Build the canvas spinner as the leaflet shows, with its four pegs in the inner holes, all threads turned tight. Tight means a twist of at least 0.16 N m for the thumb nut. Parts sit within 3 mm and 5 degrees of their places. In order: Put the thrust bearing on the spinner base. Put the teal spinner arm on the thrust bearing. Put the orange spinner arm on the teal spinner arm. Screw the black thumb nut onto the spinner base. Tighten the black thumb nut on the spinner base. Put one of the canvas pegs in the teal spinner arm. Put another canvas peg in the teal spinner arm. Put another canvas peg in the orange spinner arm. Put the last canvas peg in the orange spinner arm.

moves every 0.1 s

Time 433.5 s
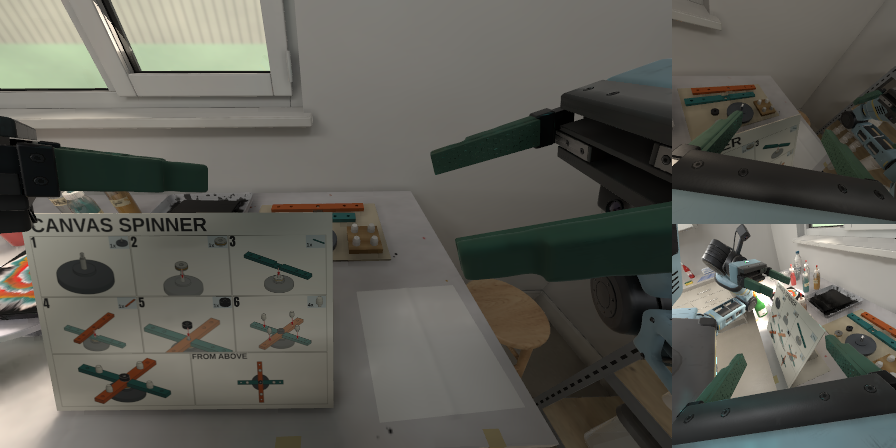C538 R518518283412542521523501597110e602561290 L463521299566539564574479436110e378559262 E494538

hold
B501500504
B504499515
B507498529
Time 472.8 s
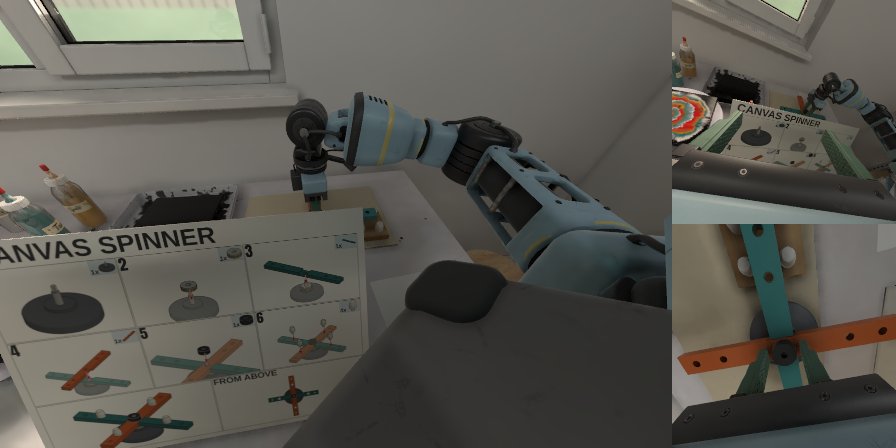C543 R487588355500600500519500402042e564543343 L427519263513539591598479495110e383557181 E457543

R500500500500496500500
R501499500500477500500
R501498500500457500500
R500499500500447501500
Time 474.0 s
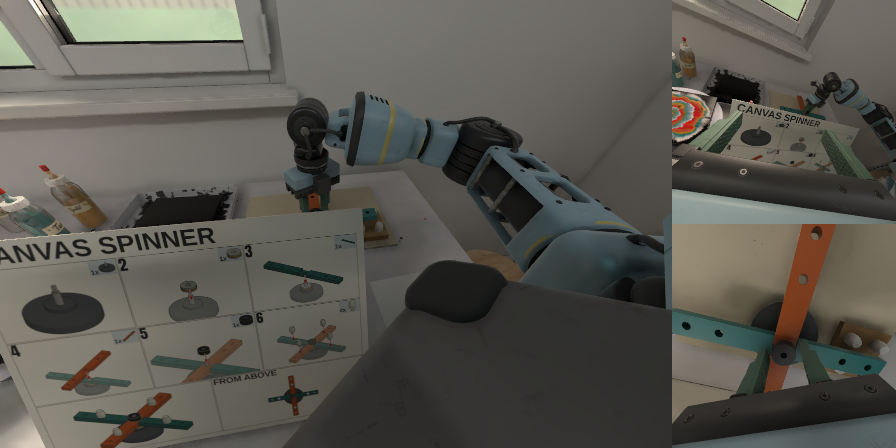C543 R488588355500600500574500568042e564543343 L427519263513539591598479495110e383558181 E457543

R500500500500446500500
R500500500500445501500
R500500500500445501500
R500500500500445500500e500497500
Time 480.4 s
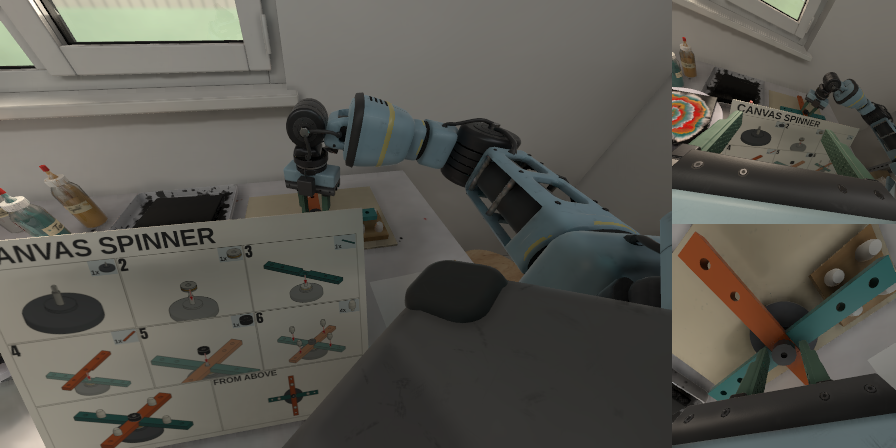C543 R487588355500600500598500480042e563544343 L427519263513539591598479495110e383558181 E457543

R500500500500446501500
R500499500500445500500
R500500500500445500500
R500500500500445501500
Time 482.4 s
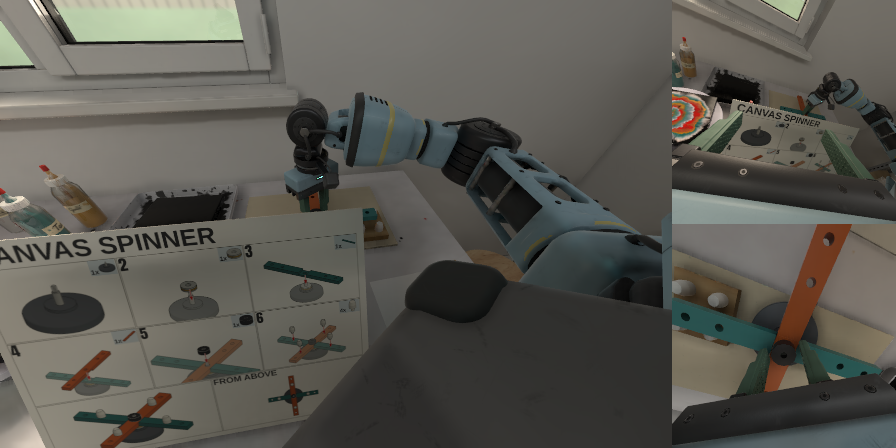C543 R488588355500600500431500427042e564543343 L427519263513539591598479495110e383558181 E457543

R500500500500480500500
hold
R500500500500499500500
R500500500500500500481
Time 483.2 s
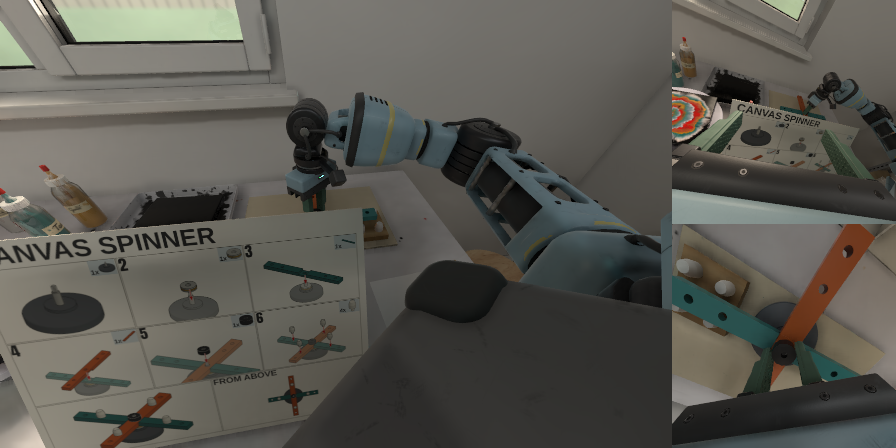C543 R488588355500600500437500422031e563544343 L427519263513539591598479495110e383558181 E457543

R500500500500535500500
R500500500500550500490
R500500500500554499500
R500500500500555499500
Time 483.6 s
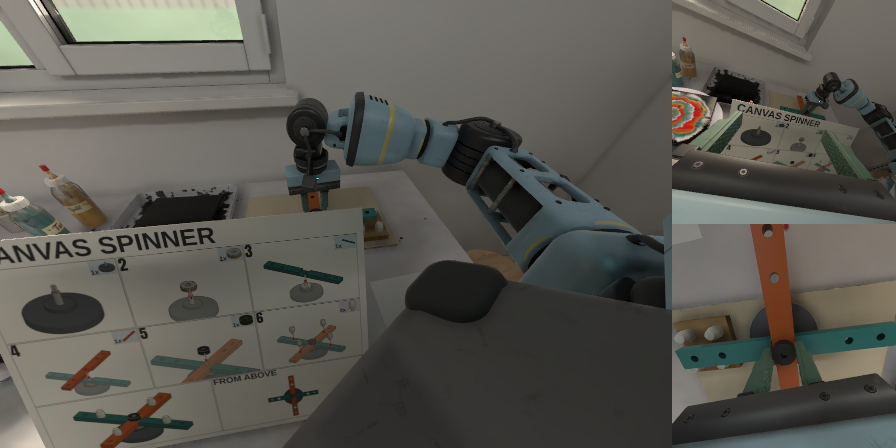C543 R488588355500600500401500485031e564543343 L427519263513539591598479495110e383557181 E457543

R500500500500555500500
R500500500500554499500e500497500
R500500500500554499500
R500500500500555500500
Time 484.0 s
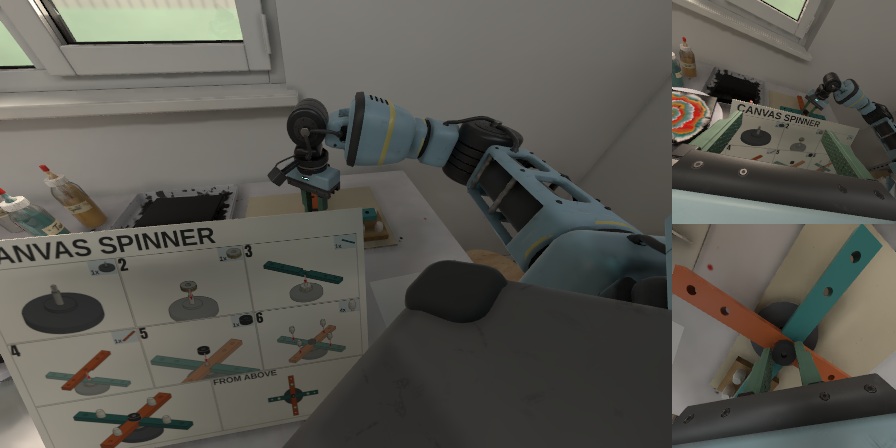C543 R488588355500600500422500563031e564543343 L427519263513539591598479495110e383558182 E457543

R500500500500556499500
R500500500500555499500
R500500500499555500500e501498500
R500500500499555500500
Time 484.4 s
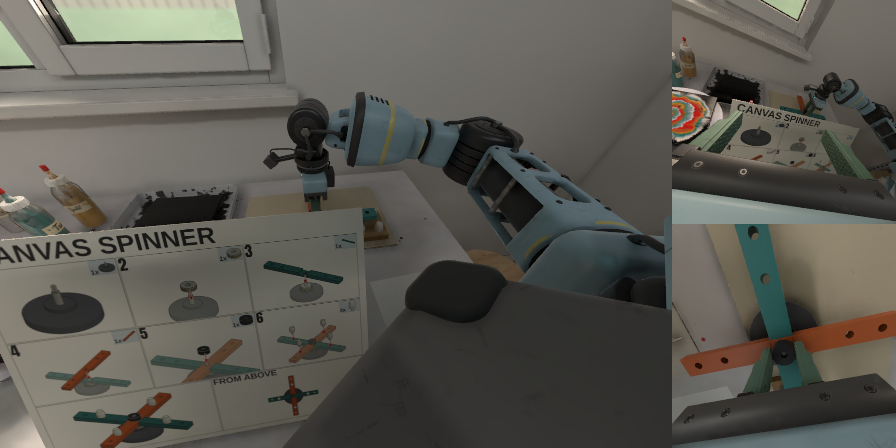C543 R488588355499600500495500600031e564543343 L427519263513539591598479495110e383557182 E457543

R500500500499555499500
R500500500499555499500
R500500500499555500500
R500500500500555500500e500498500
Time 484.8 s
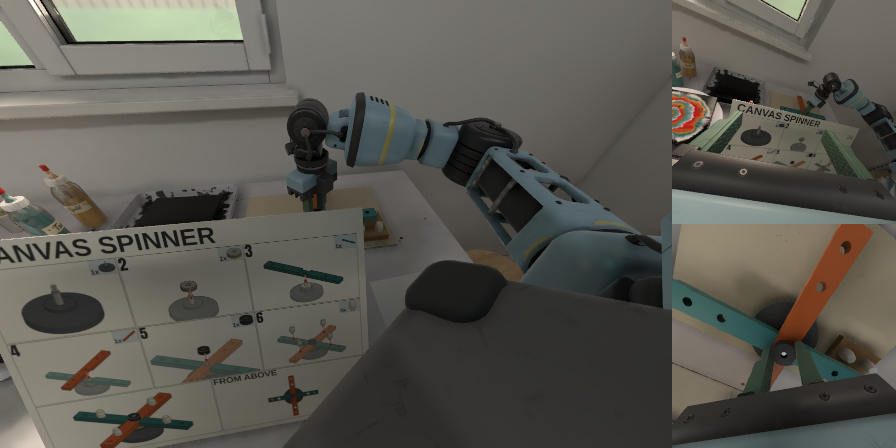C543 R488588355500600501571500571031e564543343 L427519263513539591598479495110e383557182 E457543

R500500500500555500500
R500500500499555500500
R500500500499554500500
R500500500500555500500
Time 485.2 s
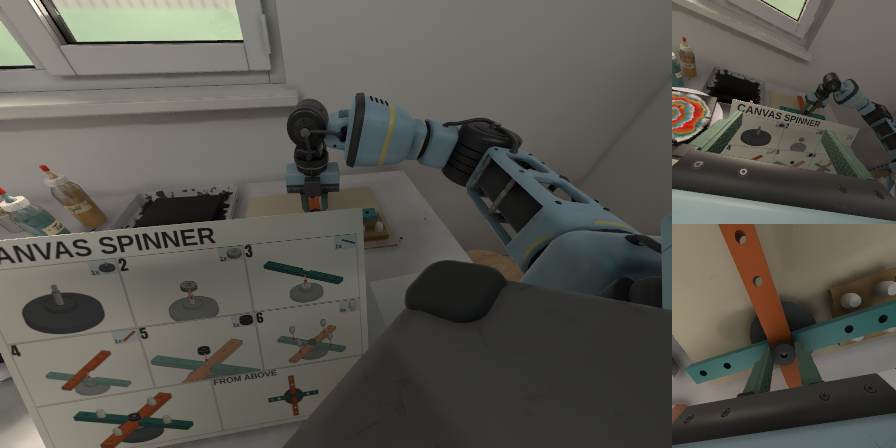C543 R488588355500600500600500495031e564544343 L427519263513539591598479495110e383558181 E457543

R500500500500556500500e501498500
R500500500500555500500
R500500500500555500500
R500500500500555500500
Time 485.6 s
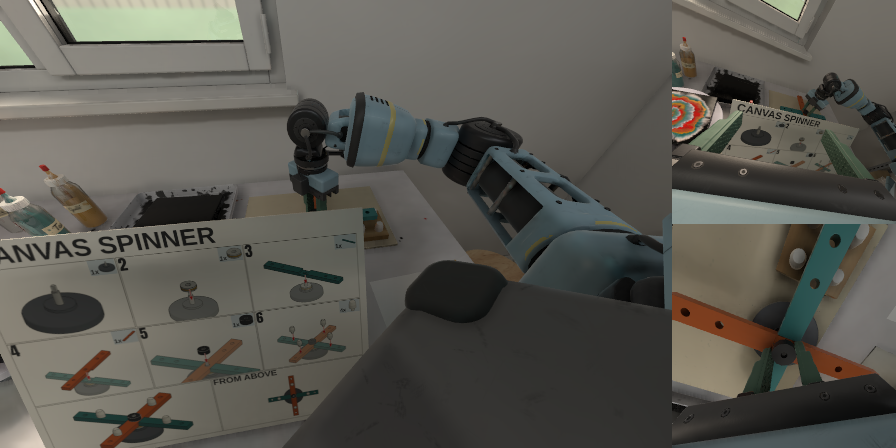C543 R488588355500600501563501422031e564543343 L427519263513539591598479495110e383557181 E457543

R500500500500555500500
R500500500499543500500e500498500
R500500500499520500500
R500500500500505500500
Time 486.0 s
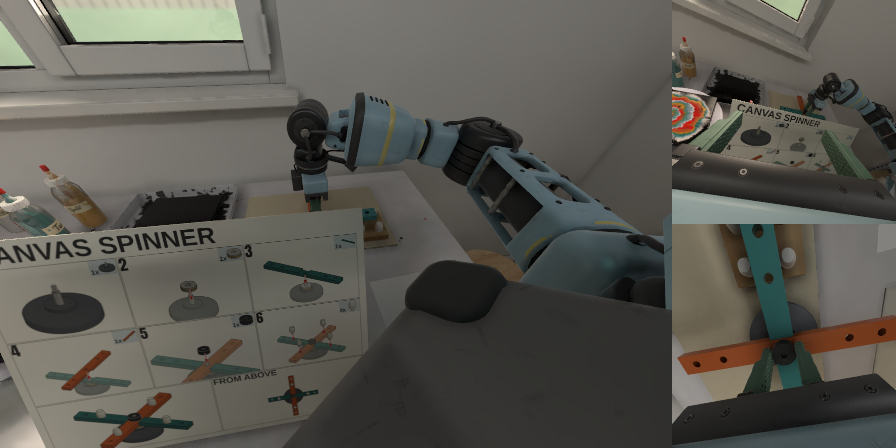C543 R488588355500600501519501402031e564543343 L427519263513539591598479495110e383558182 E457543

hold
hold
R500500500500500500511
hold
hold
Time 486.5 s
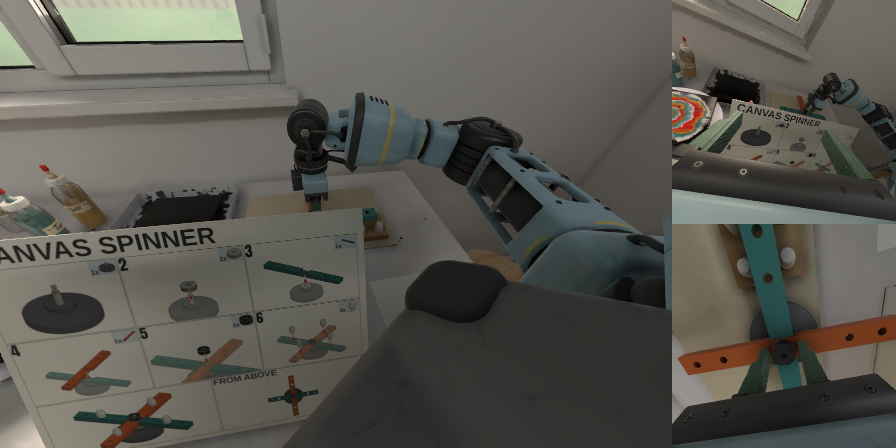C543 R488588355500600501519501402042e564543343 L427519263513539591598479495110e383558181 E457543

hold
R500500500500487500500
R500500500500465500500
R500500500500450500500
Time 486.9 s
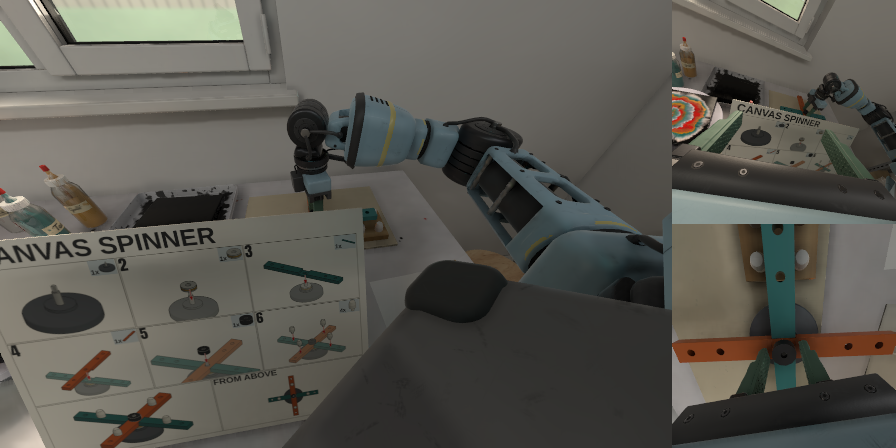C543 R488588355500600501542501409042e564543343 L427519263513539591598479495110e383558181 E457543

R500500500500446500500
R500500500500445500500e501498500
R500500500500445500500
R500500500500445500500
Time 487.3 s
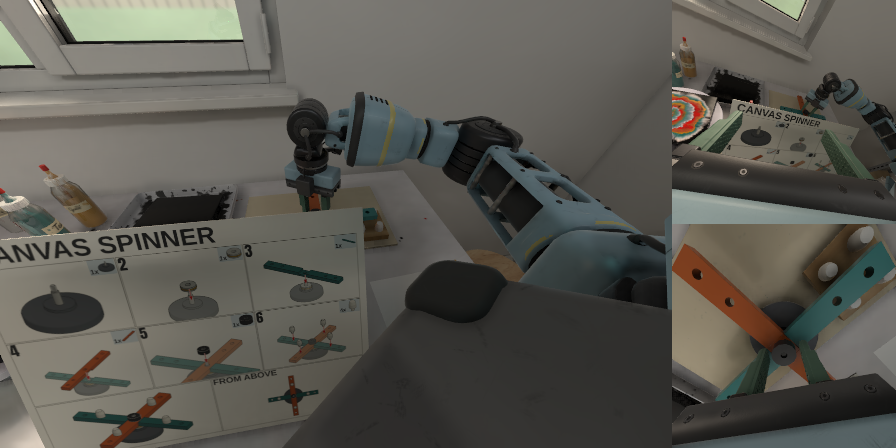C543 R488588355500600500595500470042e564543343 L427519263513539591598479495110e383557182 E457543

R500500500500445500500
R500500500500446501500
R500500500500446501500e501498500
R500500500500445500500
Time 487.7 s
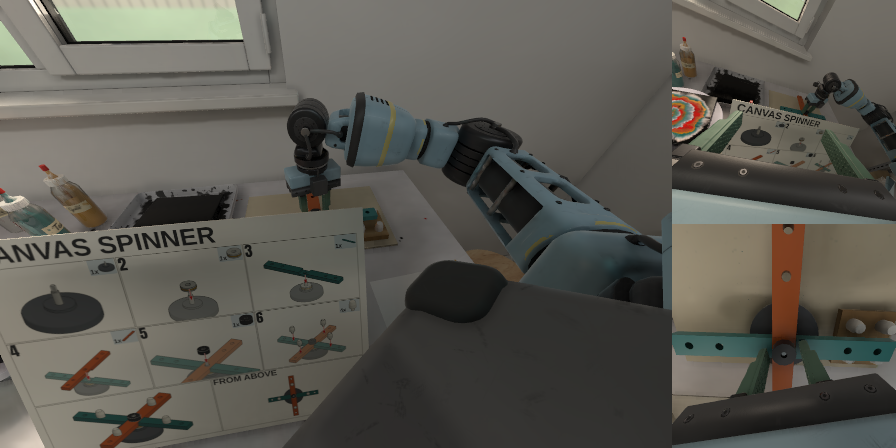C543 R488588355500600500586500550042e564543343 L427519263513539591598479495110e383557182 E457543

R500500500500445500500
R500500500500445501500
R500500500500445501500e501498500
R500500500500445500500
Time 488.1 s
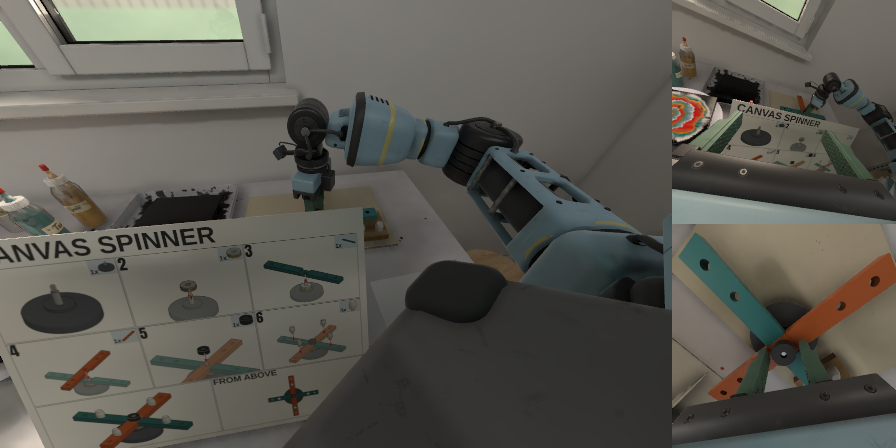C543 R488588355500600500520500598042e564543343 L427518263513539591598479495110e383557182 E457543

R500500500500445500500
R500500500500446500500
R500500500500445501500
R500500500500445501500e500498500
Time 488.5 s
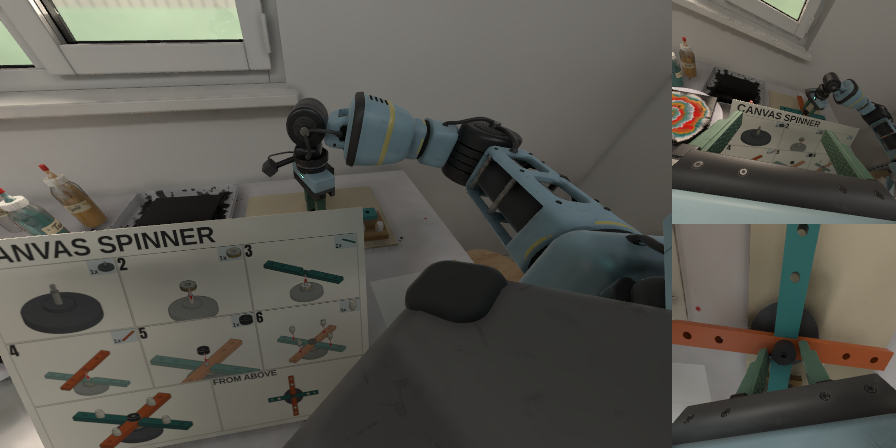C543 R488588355500600500440500580042e564543343 L427518263513539591598479495110e383557182 E457543

R500500500500446500500
R500500500500445500500
R500501500500445500500
R500500500500445500500e500498500
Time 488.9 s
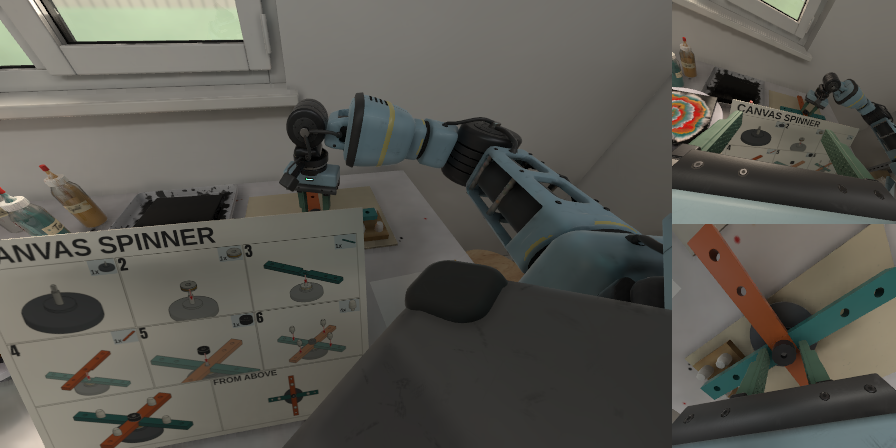C543 R488588355500600500400500510042e564543343 L427519263513539591598479495110e383557182 E457543

R500499500500445500500
R500499500500445501500
R500501500500445501500
R500501500500458500500
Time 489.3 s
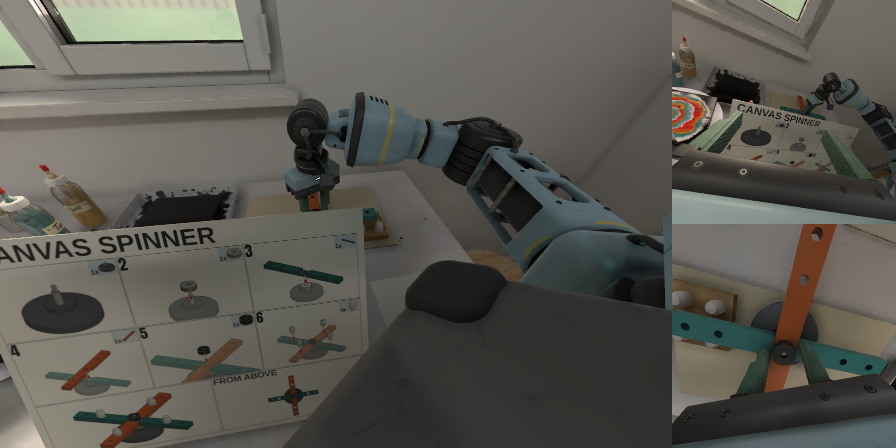C543 R488588355500600500426500433042e564543343 L427519263513539591598479495110e383557182 E457543

R500500500500480500500
hold
hold
R500500500500500500482
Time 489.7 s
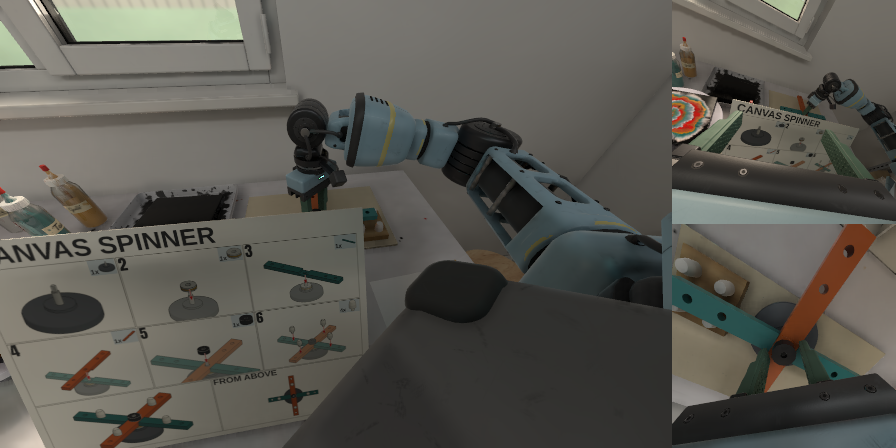C543 R488588355500600500439500421042e564543343 L427519263513539591598479495110e383557182 E457543

hold
hold
hold
R500500500500513500500
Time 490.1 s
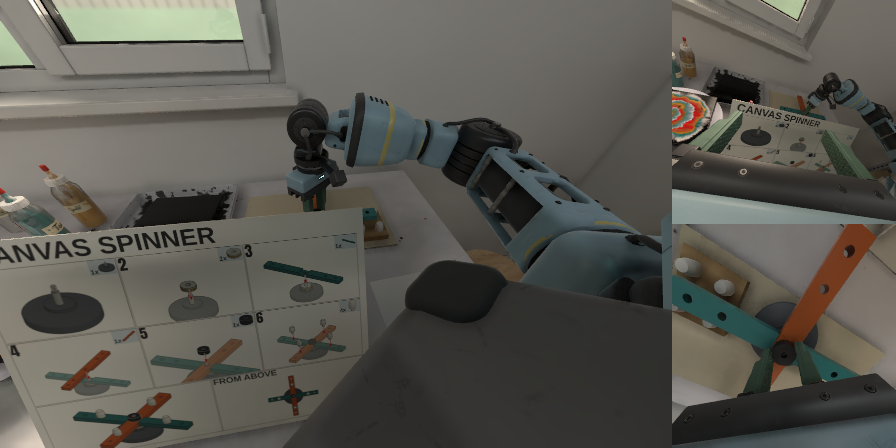C543 R488588355500600500439500420031e564543343 L427519263513539591598479495110e383557181 E457543

R500500500500535499491e500497500
R500500500500550499500
R500500500500554500500
R500500500500555500500
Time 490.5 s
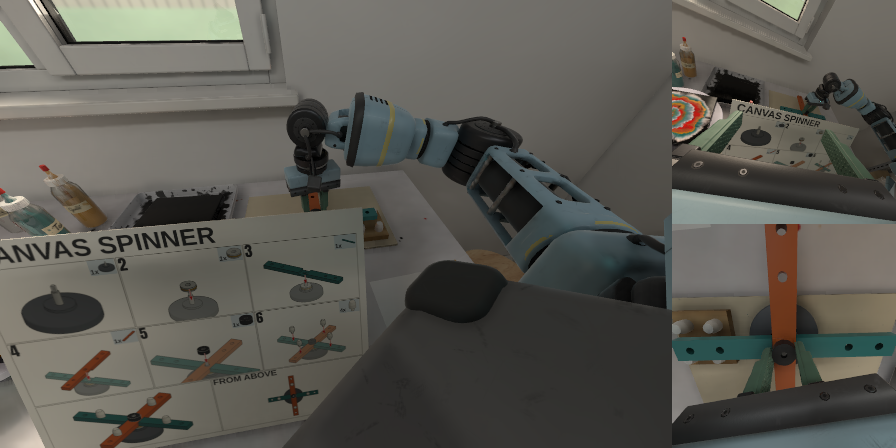C543 R488588355500600500403500474031e564543343 L427519263513539591598479495110e383557181 E457543

R500500500500555499500
R500500500500555499500e500497500
R500500500500555499500
R500500500500555499500
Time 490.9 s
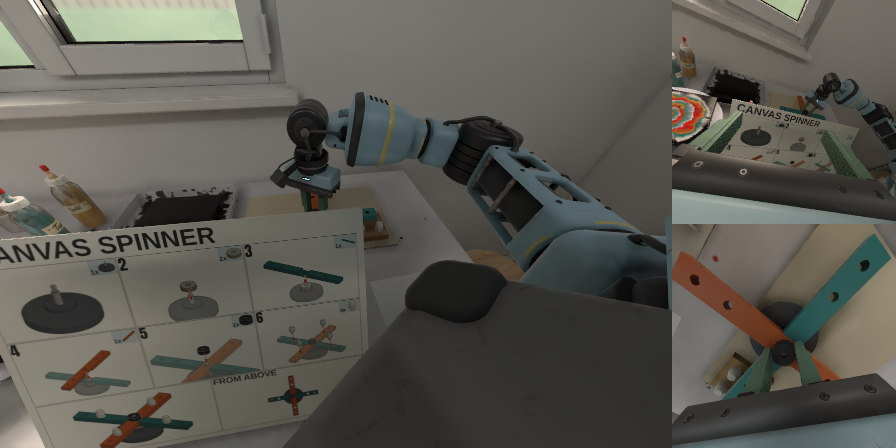C543 R488588355500600500416500554031e564543343 L427519263513539591598479495110e383557182 E457543

R500500500500555499500
R500500500499555499500
R500500500499555500500e500498500
R500500500500555500500
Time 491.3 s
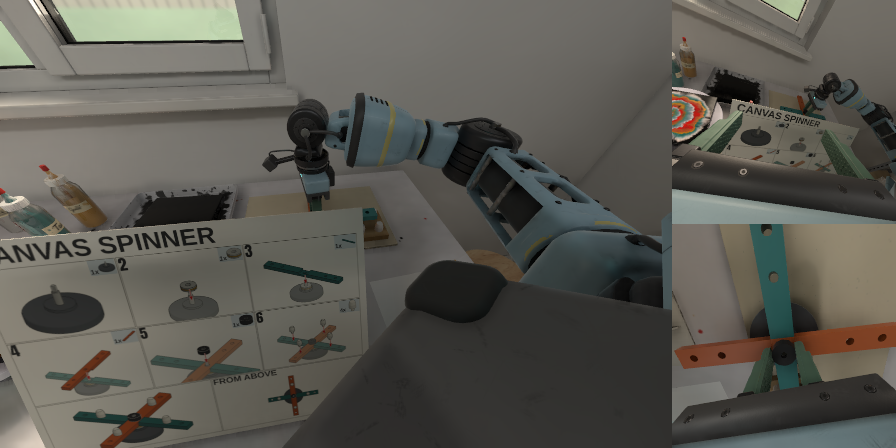C543 R488588355499600500484500599031e564543343 L427519263513539591598479495110e383557182 E457543

R500500500500555499500
R500500500499555499500
R500500500499555500500
R500500500500555500500e501498500
